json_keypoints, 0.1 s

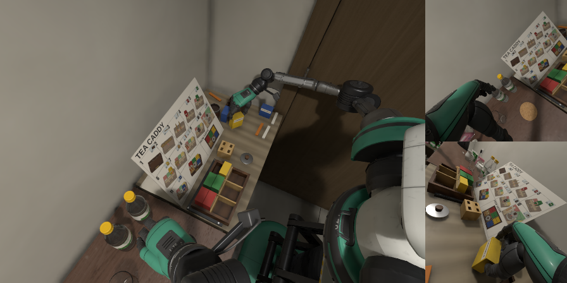R 505 -425 76, 11 14 -98, 60 78 18, 36, tips 15 11 125, 16 80 126, 6 44 71, -10 40 63, -21 39 57. L 429 204 356, 0 0 -100, -96 27 0, 96, tips 15 12 123, 21 -106 124, 4 -106 125, -13 -107 122, -28 -104 102. Base. Camera 346 254 848, 21 -53 -82, -90 -42 4
{"right": {"points": [491.7, -442.1, 194.2, 487.8, -447.5, 71.1, 521.4, -403.3, 81.0], "thumb": [15.1, 10.6, 124.7], "index": [15.5, 79.9, 125.7], "middle": [6.3, 43.9, 71.0], "ring": [-9.8, 40.3, 63.2], "little": [-20.9, 39.1, 57.1]}, "left": {"points": [429.2, 203.8, 475.6, 373.6, 220.0, 355.6, 485.2, 188.5, 355.7], "thumb": [15.1, 12.0, 123.1], "index": [21.1, -105.7, 124.2], "middle": [4.0, -106.2, 125.3], "ring": [-12.5, -106.9, 121.5], "little": [-28.1, -104.4, 102.2]}, "base": [0.0, 0.0, 0.000]}

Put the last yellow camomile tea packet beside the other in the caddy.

{"right": {"points": [491.5, -416.2, 215.2, 492.0, -415.7, 93.5, 514.4, -381.7, 100.7], "thumb": [15.3, 20.0, 123.6], "index": [16.1, 71.5, 124.5], "middle": [6.3, 43.9, 68.0], "ring": [-9.8, 40.3, 61.1], "little": [-19.9, 39.1, 54.4]}, "left": {"points": [429.1, 204.1, 475.9, 373.5, 220.3, 355.9, 485.1, 188.8, 355.9]}, "base": [0.0, 0.1, 0.000]}
